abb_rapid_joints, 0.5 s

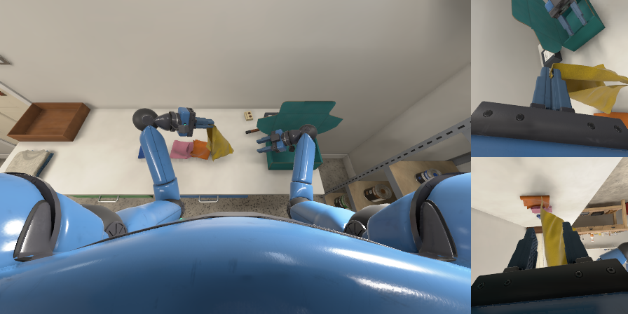R joints 12 10 95 58 -105 -89, 499 -122 198, 5 82 -57, -100 0 -9, 40. L joints 11 10 124 63 -102 64, 501 103 372, 33 -82 -47, -48 28 -83, 5. Torso joints 786. Base. Head 0 63. Camera 94 0 872, 46 0 -89, 0 -100 0
T_ROB_R: MoveAbsJ [12.4,10.1,94.7,57.5,-105.4,-88.6], vmax, fine, tool0;
T_ROB_R: g_MoveTo 40.3;
T_ROB_L: MoveAbsJ [11.5,10.5,124.1,62.9,-102.5,64.2], vmax, fine, tool0;
T_ROB_L: g_MoveTo 4.6;
Set_torso [786.2];
Set_base [0.0,0.0,0.0];
Set_head [0.0,62.9];

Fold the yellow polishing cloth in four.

T_ROB_R: MoveAbsJ [12.4,10.1,94.6,57.5,-105.3,-88.6], vmax, fine, tool0;
T_ROB_L: MoveAbsJ [11.7,11.5,122.0,65.2,-103.7,76.0], vmax, fine, tool0;
T_ROB_L: g_MoveTo 0.0;
Set_base [-0.1,-0.2,0.0];
